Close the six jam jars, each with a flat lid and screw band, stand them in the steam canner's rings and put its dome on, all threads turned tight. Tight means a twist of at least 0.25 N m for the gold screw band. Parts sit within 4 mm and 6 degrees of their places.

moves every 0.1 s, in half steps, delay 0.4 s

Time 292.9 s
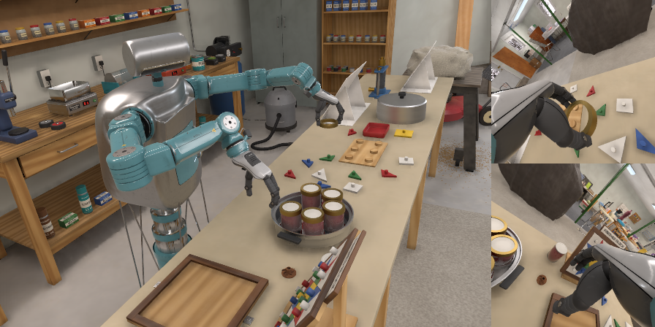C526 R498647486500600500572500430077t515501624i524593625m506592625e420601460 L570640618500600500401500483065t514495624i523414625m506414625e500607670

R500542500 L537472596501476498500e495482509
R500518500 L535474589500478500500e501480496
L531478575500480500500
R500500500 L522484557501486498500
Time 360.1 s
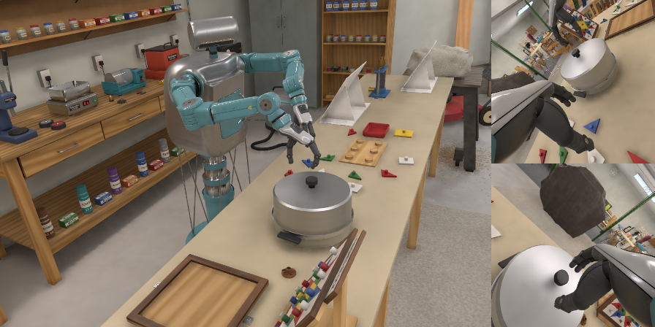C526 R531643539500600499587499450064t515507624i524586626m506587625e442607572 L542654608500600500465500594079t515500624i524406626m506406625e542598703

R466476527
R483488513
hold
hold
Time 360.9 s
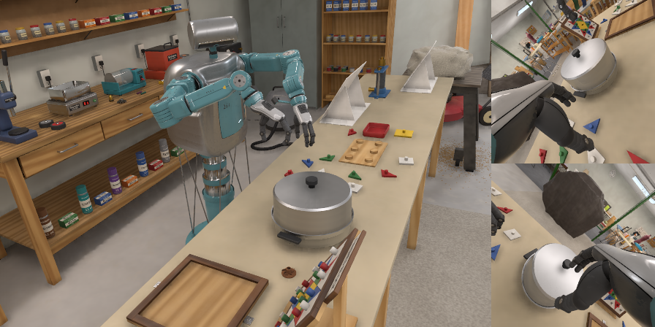C526 R512629554500600499587500450065t515507624i524586626m506587625e422603570 L542654608500600500465500594079t515500624i524406626m506406625e542598703

hold
hold
hold
hold
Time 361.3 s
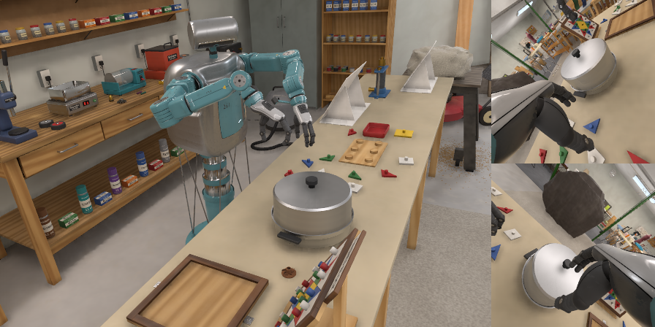C526 R512629554500600499587500450065t515507624i524586626m506587625e422603570 L542654608500600500465500594079t515500624i524406626m506406625e542598703

hold
hold
hold
hold
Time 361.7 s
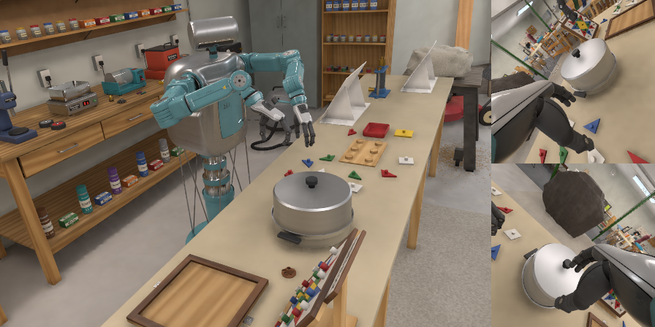C526 R512629554500600499587500450065t515507624i524586626m506587625e422603570 L542654608500600500465500594079t515500624i524406626m506406625e542598703

done
